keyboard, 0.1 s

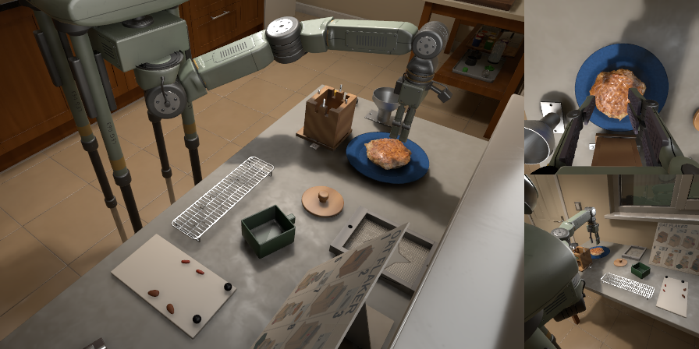R 387 606 858, 1 100 1, -56 1 -83, 52. Base. Camera 711, 1 67 74, 100 -1 0

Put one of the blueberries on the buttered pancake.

> r5 s1
